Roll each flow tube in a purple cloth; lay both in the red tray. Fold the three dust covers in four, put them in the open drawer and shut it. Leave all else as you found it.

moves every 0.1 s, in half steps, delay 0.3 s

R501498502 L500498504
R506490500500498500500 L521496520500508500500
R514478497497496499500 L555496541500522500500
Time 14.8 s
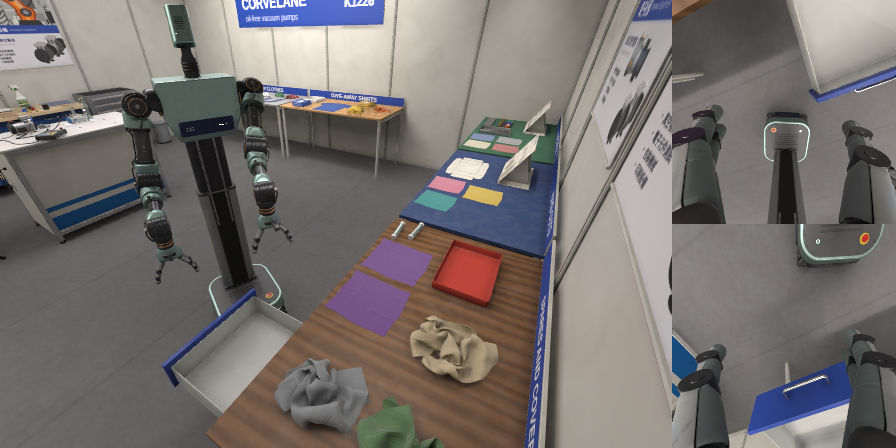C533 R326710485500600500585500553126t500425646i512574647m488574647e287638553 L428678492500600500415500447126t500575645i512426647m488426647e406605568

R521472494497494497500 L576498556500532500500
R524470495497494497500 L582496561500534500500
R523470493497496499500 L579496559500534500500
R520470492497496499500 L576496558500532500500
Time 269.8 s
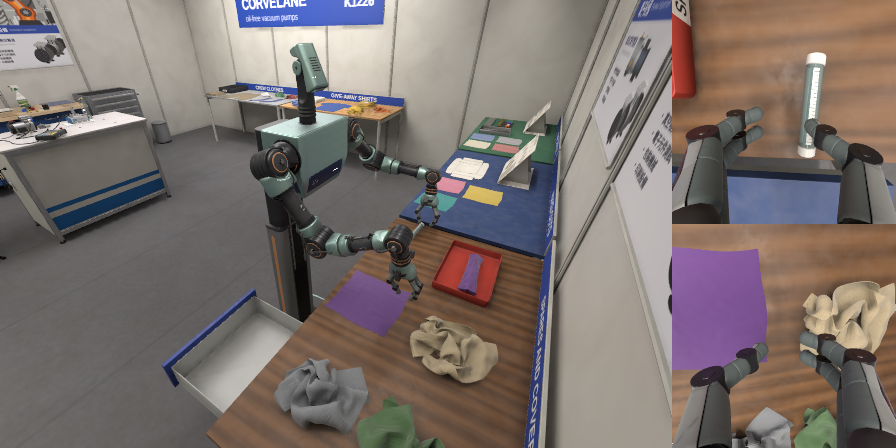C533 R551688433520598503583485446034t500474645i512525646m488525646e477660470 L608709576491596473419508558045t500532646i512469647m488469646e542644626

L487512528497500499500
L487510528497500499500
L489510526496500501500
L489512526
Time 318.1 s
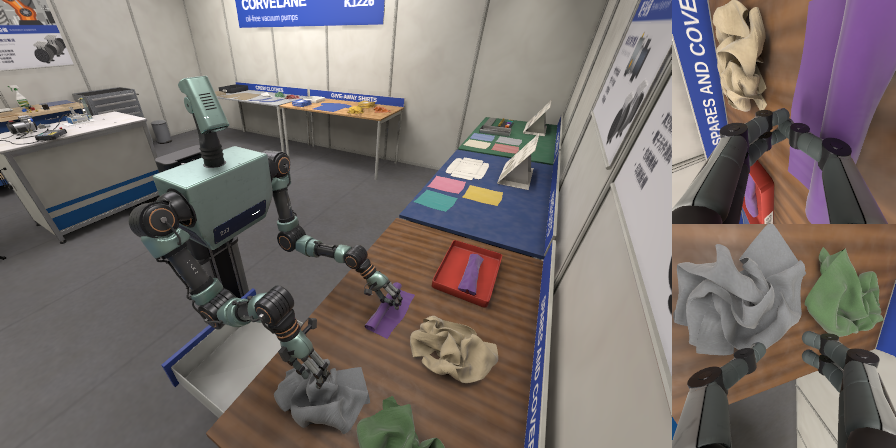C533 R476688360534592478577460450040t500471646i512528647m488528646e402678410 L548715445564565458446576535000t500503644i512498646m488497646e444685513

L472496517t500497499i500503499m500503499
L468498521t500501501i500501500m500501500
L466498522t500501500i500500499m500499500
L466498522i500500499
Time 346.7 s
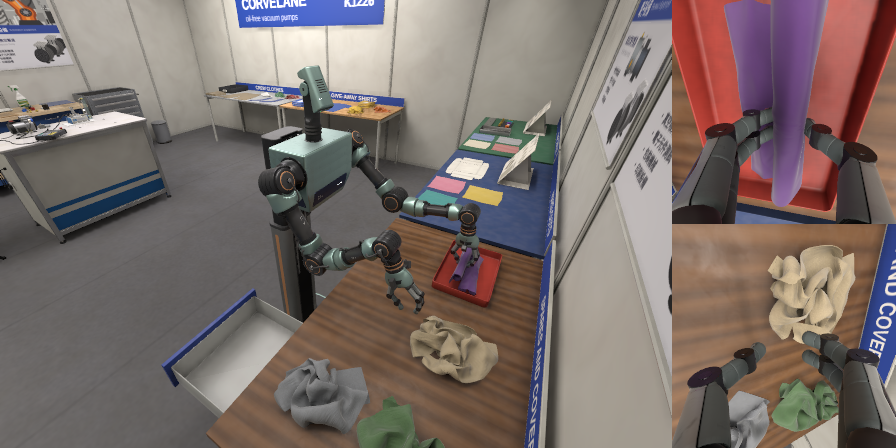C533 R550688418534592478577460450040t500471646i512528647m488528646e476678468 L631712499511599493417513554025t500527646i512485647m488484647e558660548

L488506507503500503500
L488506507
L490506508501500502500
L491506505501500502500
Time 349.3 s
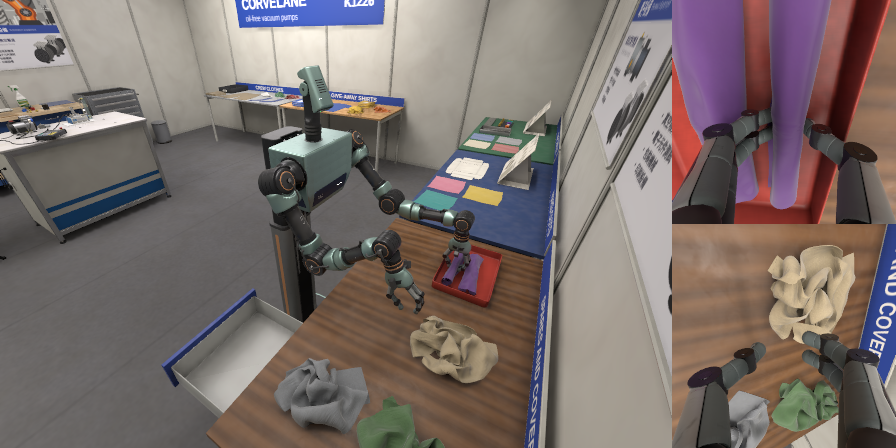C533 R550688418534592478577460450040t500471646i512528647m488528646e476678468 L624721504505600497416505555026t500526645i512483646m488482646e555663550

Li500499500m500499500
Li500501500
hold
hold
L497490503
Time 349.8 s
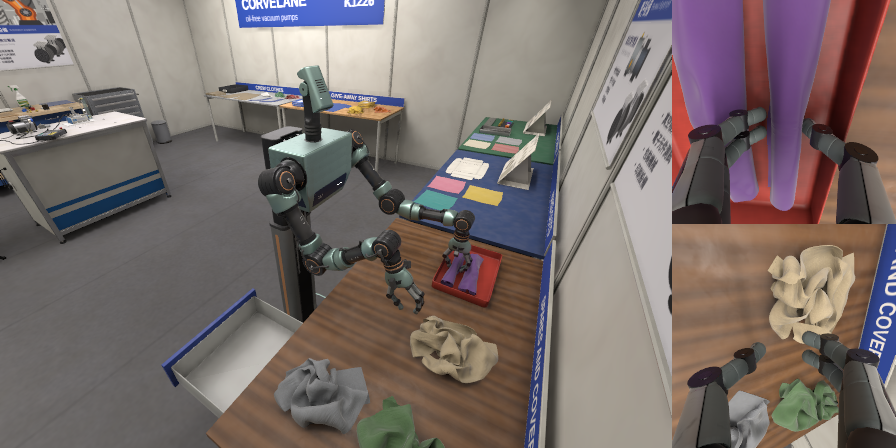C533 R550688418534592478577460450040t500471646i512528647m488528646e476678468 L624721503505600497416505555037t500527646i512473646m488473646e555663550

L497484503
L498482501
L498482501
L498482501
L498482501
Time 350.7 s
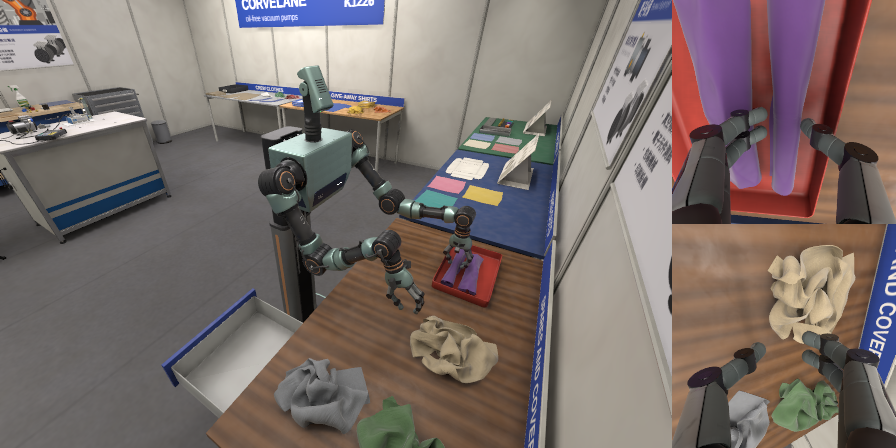C533 R550688418534592478577460450040t500471646i512528647m488528646e476678468 L624716504505600497416506555036t500527646i512474646m488473646e555663550

L493460494497500497500
L492462497499500496500
L494460496
L493462494499500498500
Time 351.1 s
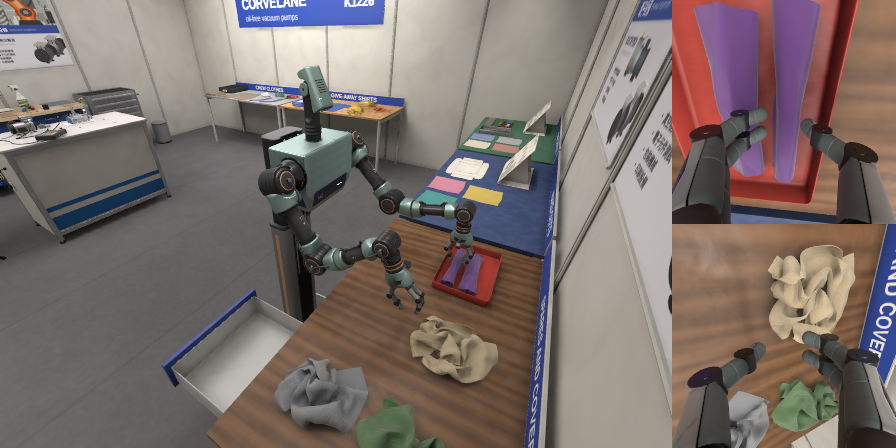C533 R550688418534592478577460450040t500471646i512528647m488528646e476678468 L624710503505600496416507555036t500527646i512474646m488473646e555663549

L493462494497500497500
L494464496
L495478498499500498500
hold
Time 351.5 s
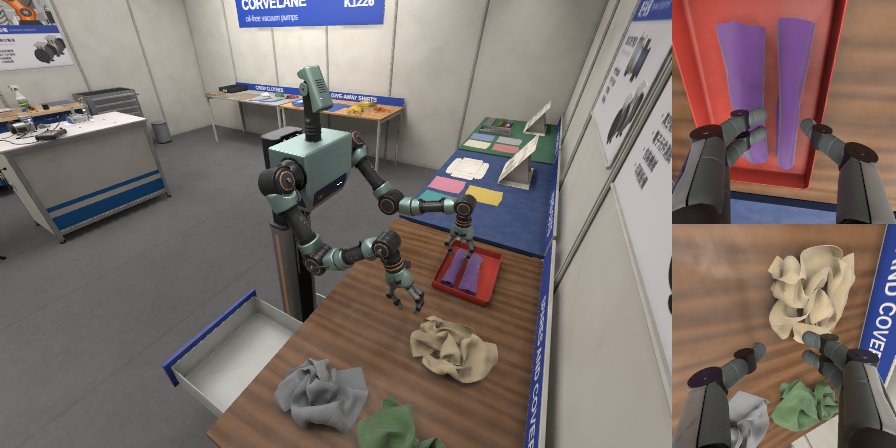C533 R550688418534592478577460450040t500471646i512528647m488528646e476678468 L623701502508600495417509554036t500527646i512474646m488473646e555663548

hold
L499498503
L496498501500502500500t500496500i500503500m500503500
L481498496500508500500t500495500i500504500m500504500
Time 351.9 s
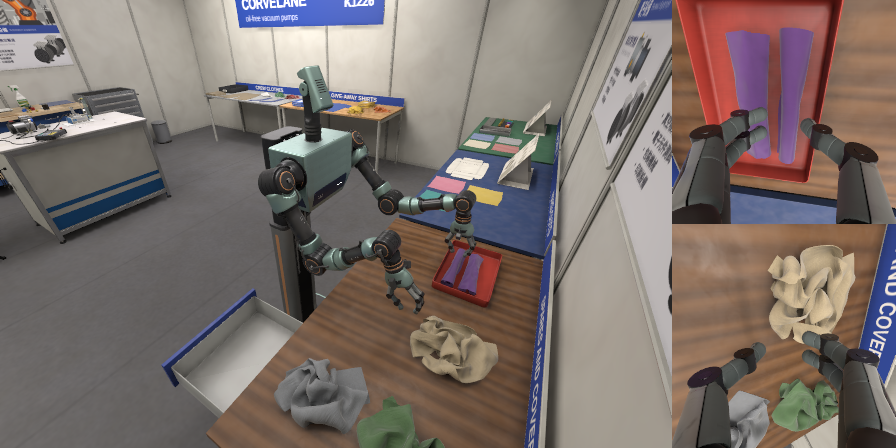C533 R550688418534592478577460450040t500471646i512528647m488528646e476678468 L623698501509599494417511554036t500527646i512474646m488473646e554663547

L466498490499516498500i500504500m500504500
L458498486497520499500t500498499i500501500m500501500
L457498484497522499500t500492498i500505499m500505499
L458498486499522498500t500498500i500501500m500501500
L459498488499520498500t500495499i500504499m500504499
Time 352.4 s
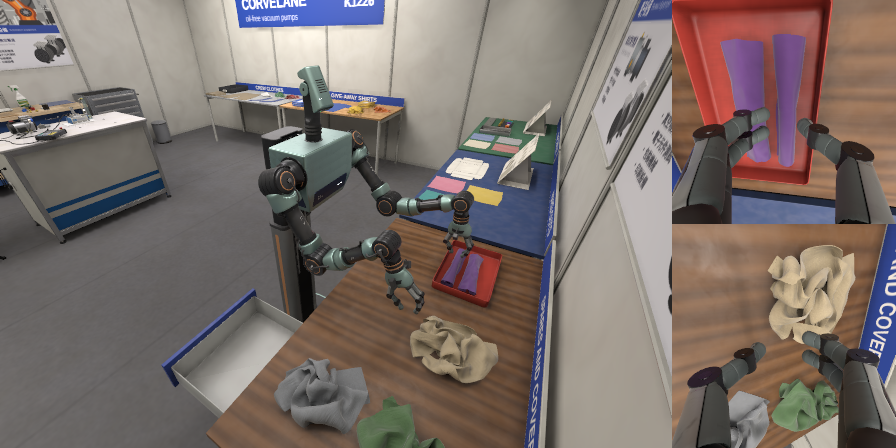C533 R550688418534592478577460450040t500471646i512528647m488528646e476678468 L618698499509599493422511561028t500523646i512478646m488477646e550666547

L459498488497520499500t500504501i500499501m500500501
L461498487497518499500
L476498492500510500500i500499501
L491498499500504500500
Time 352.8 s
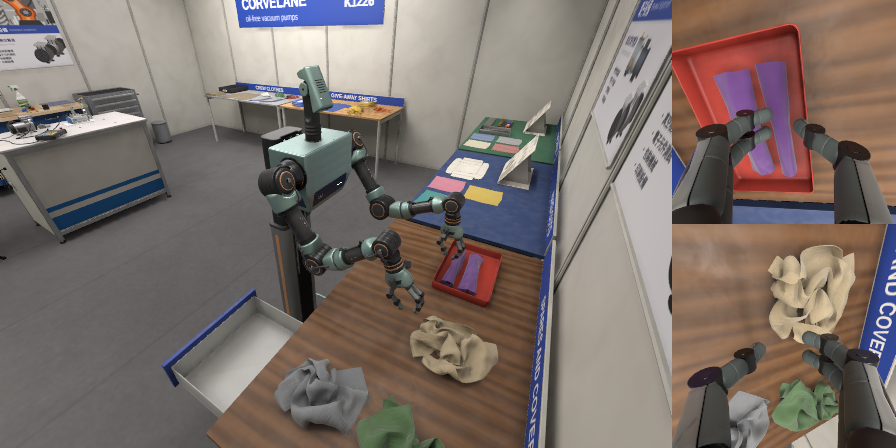C533 R550688418534592478577460450040t500471646i512528647m488528646e476678468 L610698496509599491431513572022t500519645i512480646m488479646e544668545

hold
hold
hold
hold
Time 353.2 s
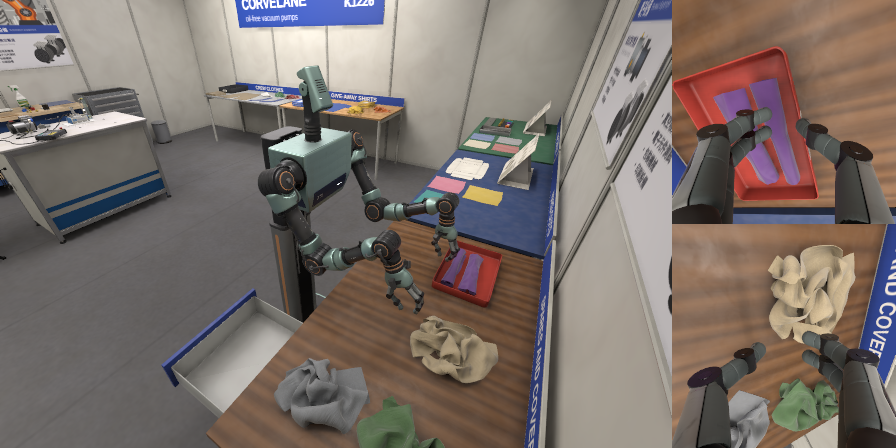C533 R550688418534592478577460450040t500471646i512528647m488528646e476678468 L605698494509599489438514577026t500522645i512479647m488479647e539670543

B506497498
B515491494
B526484489
B535479486
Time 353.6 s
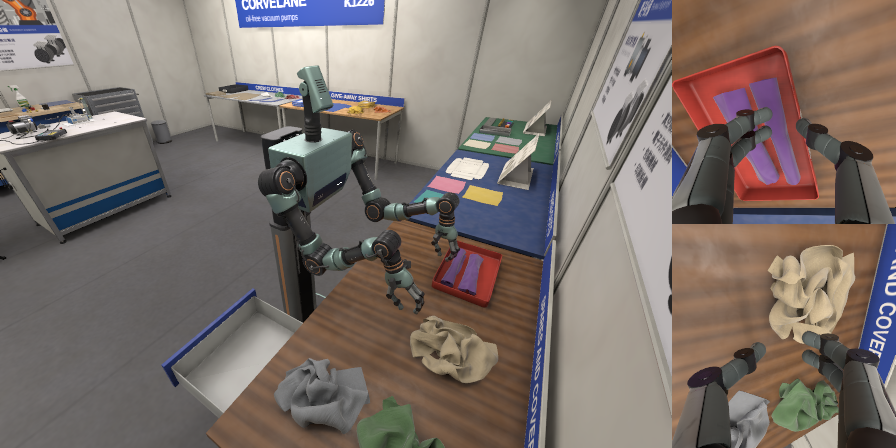C533 R550688418534591478577460450040t500471646i512528647m488528646e476678468 L605698494509599489438514577026t500522645i512479647m488479647e540670544

B544474483
B550470480
B553468478
B554467477
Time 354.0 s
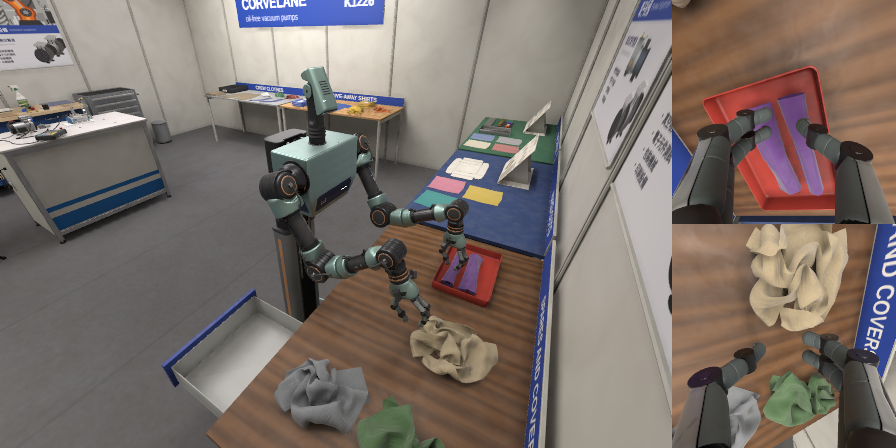C533 R552688402533591477575460447040t500471646i512528647m488528646e479678457 L609698477508599488441514579026t500522645i512479647m488479647e545670531

B552468478
B549470480
B545473482
B538477484
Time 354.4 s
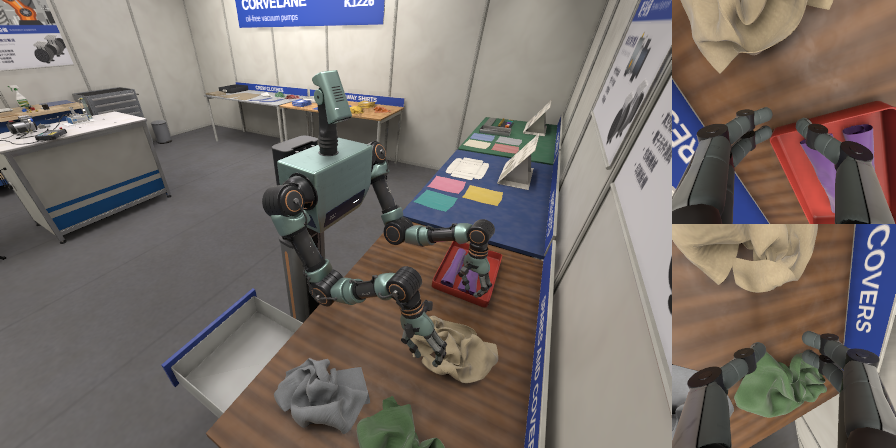C533 R554688370531592475571460442040t500471646i512528647m488528646e485678432 L616698441507599488446514583026t500522645i512479647m488479647e555670501

B529483488
B519489492
B509495496
hold
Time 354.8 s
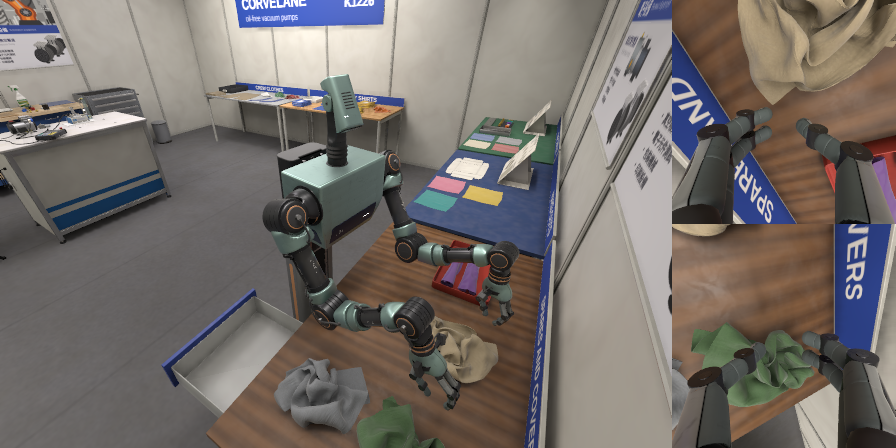C533 R554688345530592474568460439040t500471646i512528647m488528646e488678409 L620698413507599488451514586026t500522645i512479647m488479647e562670474

hold
hold
hold
hold
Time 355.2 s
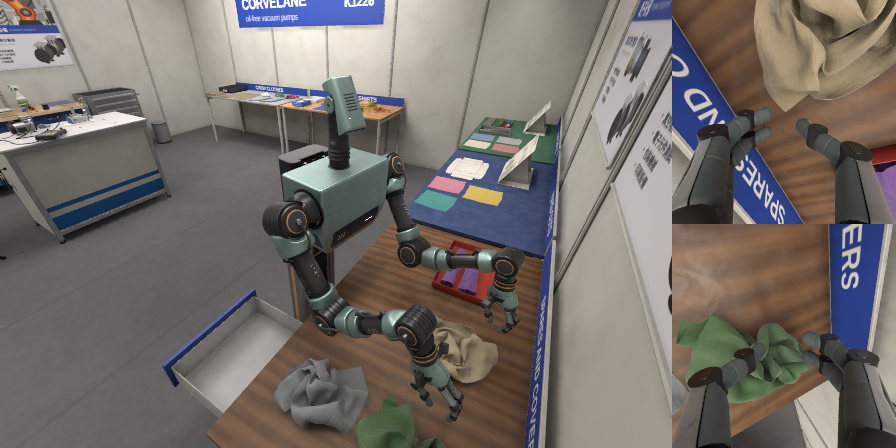C533 R553688342530591473567460438040t500471646i512528647m488528646e488678404 L620698408507599488452514586026t500522645i512479647m488479647e563670467

hold
hold
hold
hold
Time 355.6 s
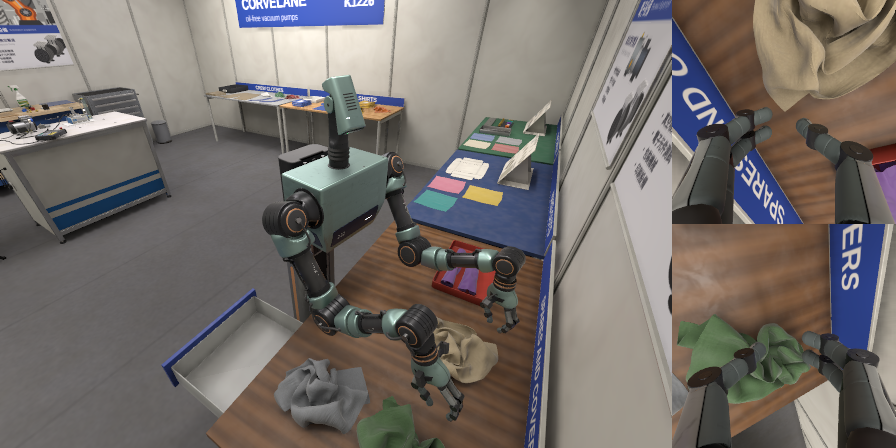C533 R554688341530592473567460438040t500471646i512528647m488528646e489678404 L620698408506599488452514586026t500522645i512479647m488479647e564670468

L501512497503500501500
L504524494508500503500
L506528493508500505500
L505526496508502503500
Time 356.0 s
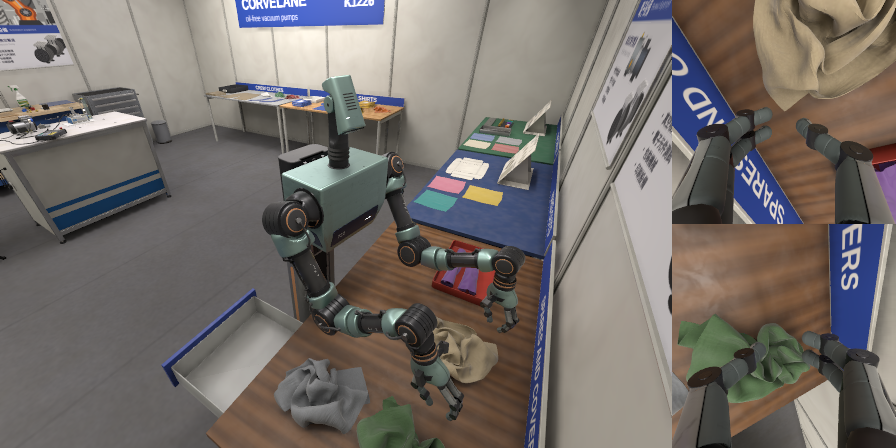C533 R554688342530592473567460438040t500471646i512528647m488528646e489678404 L620698408507599488452514586026t500522645i512479647m488479647e564670468

L505528496508502503500
L504528494506500504500
L504526494506500504500
L504526494508500503500
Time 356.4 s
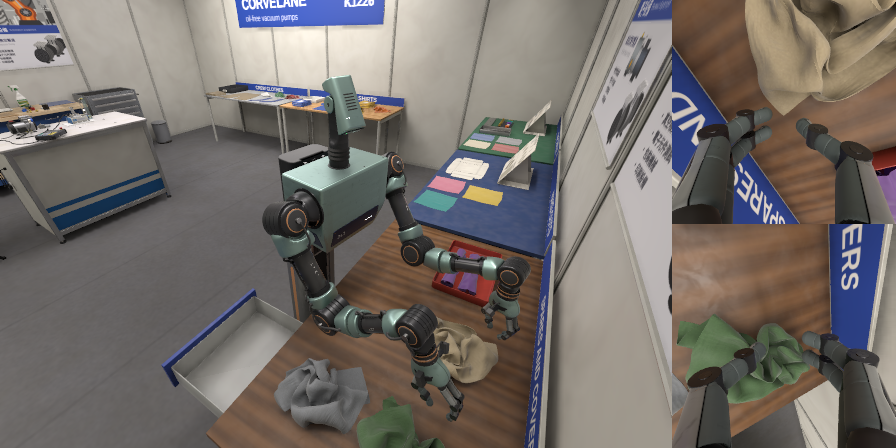C533 R554688341530592473567460438040t500471646i512528647m488528646e489678404 L621705407503600495452506588026t500522645i512479647m488479647e566668466

L501514497
hold
L499498503
hold
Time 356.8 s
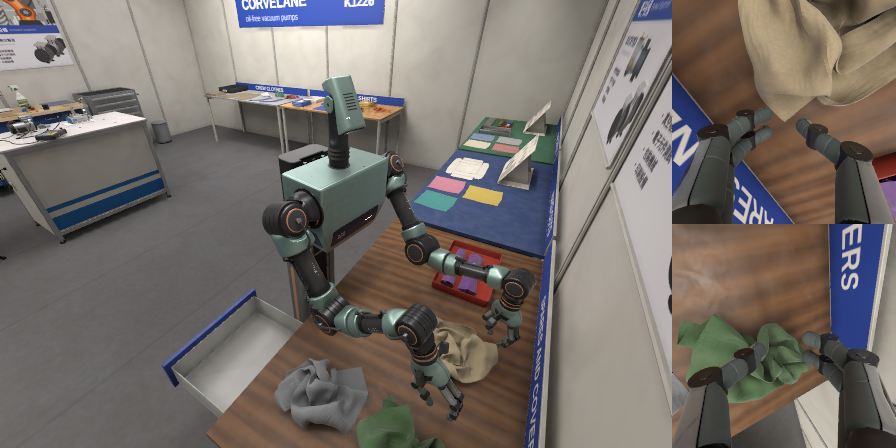C533 R554688341530592473567460438040t500471646i512528647m488528646e489678404 L622711405500600500452500588026t500522645i512479647m488479647e569665464

L499500503
L498510501
L497520499
L497524499500498500500
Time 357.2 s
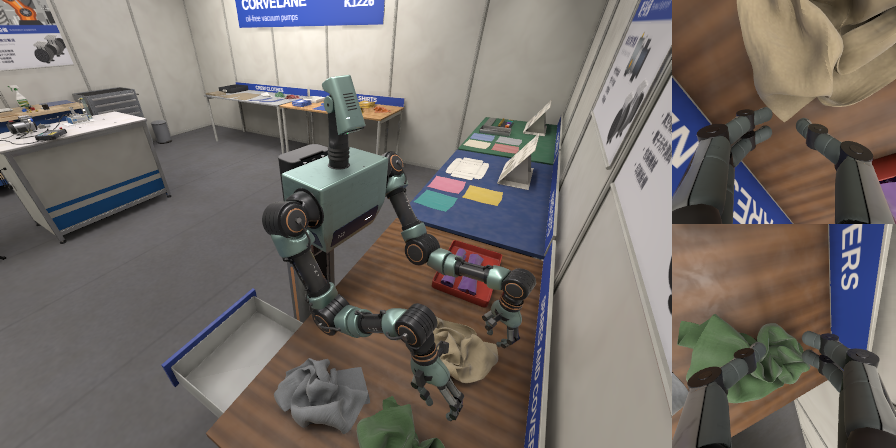C533 R554688342530592473567460438040t500471646i512528647m488528646e489678404 L622711405500600500452500588026t500522645i512479647m488479647e569665464

L497526499
L498526501500498500500
L498524501500498500500
L498518501500498500500
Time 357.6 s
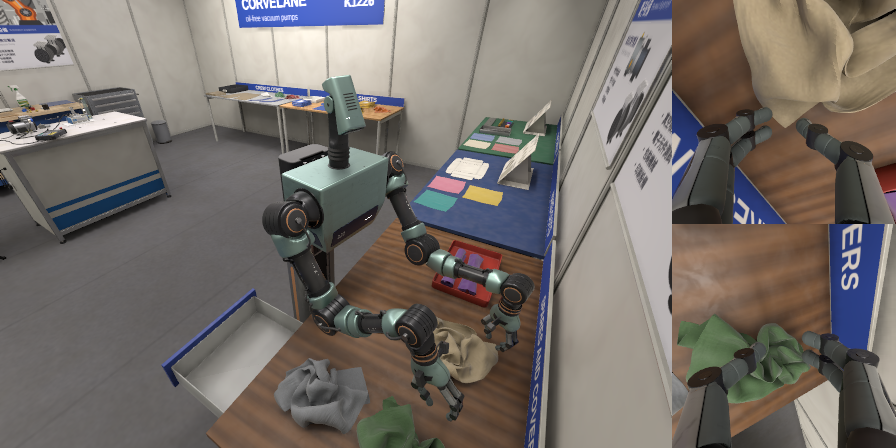C533 R554688341530592473567460438040t500471646i512528647m488528646e489678404 L622716405500600500451500587026t500522645i512479647m488479647e569665464

L498512501
L499508503
L499508503
hold
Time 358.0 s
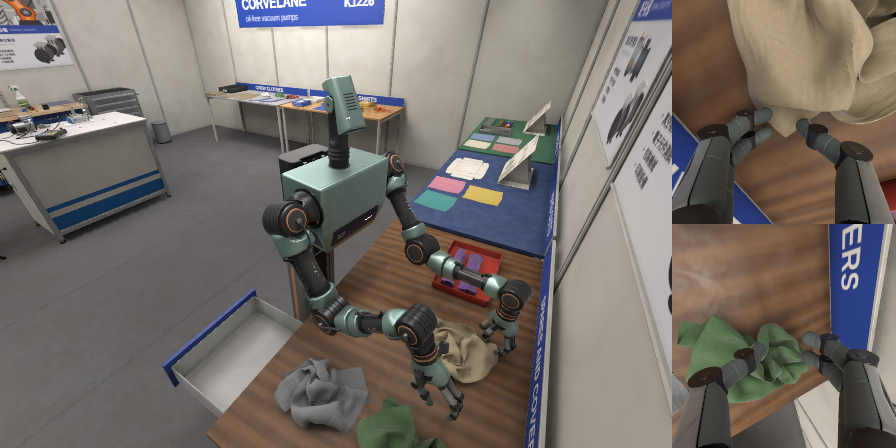C533 R554688341530592473567460438040t500471646i512528647m488528646e489678404 L622721405500600500450500587026t500522645i512479647m488479647e569665464

L498500501
hold
hold
Lt500496500i500504500m500505500
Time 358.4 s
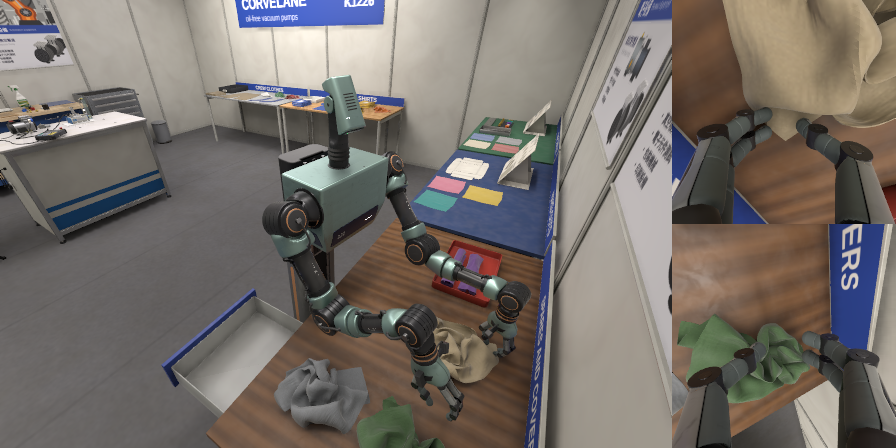C533 R554688341530592473567460438040t500471646i512528647m488528646e489678404 L622723405500600500450500587026t500522645i512479647m488479647e569665465

Lt500495500i500505500
Li500505500m500505500
Lt500495500i500505500m500506500
Lt500495500i500505500m500505500
Lt500495500i500505500m500506500
Lt500495500i500505500m500506500
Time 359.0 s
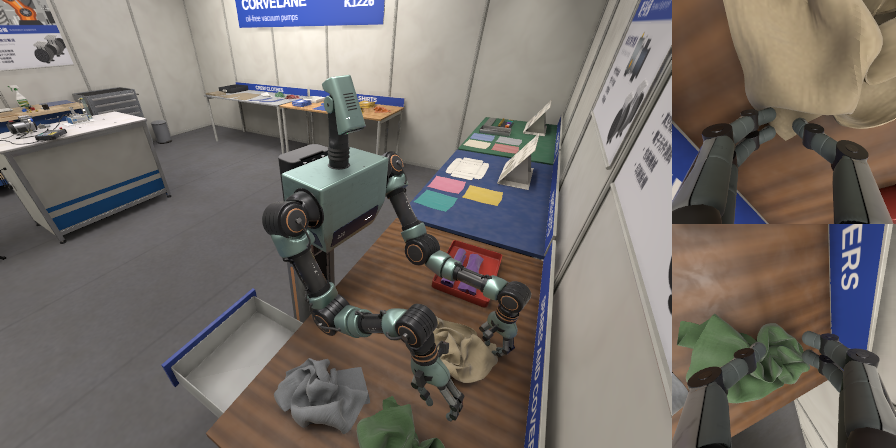C533 R554688341530592473567460438040t500471646i512528647m488528646e489678404 L622723405500600500450500587017t500518645i512484647m488484647e569665464

Lt500495500i500506500m500506500
Lt500495500i500506500m500506500
Lt500495500i500506500m500506500
L499500503t500495500i500506500m500506500
